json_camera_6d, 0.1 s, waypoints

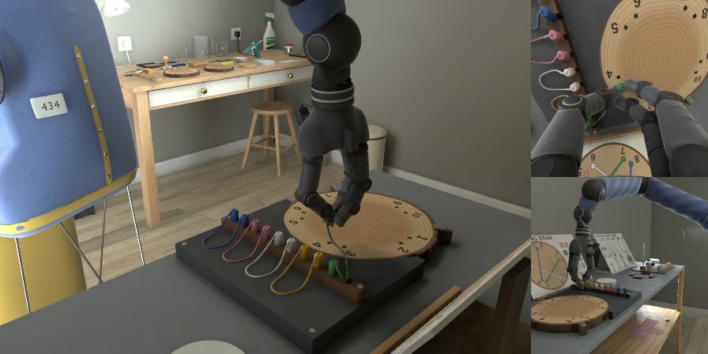R 109 54 737, 8 88 46, 87 -29 40, 0, tips 0 -10 175, 15 16 178, -15 -1 175. Camera 397, -1 -93 -38
{"arm": {"position": [0.109, 0.054, 0.737], "rotation": [-0.493, -0.366, 0.789, 0.866, -0.293, 0.405], "gripper": 0.000, "thumb": [0.000, -0.010, 0.175], "index": [0.015, 0.016, 0.178], "middle": [-0.015, -0.001, 0.175]}}

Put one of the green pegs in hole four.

{"arm": {"position": [0.110, 0.066, 0.745], "rotation": [-0.447, -0.388, 0.806, 0.890, -0.287, 0.355], "gripper": 0.000, "thumb": [0.000, 0.010, 0.164], "index": [0.015, -0.006, 0.170], "middle": [-0.015, -0.013, 0.169]}}
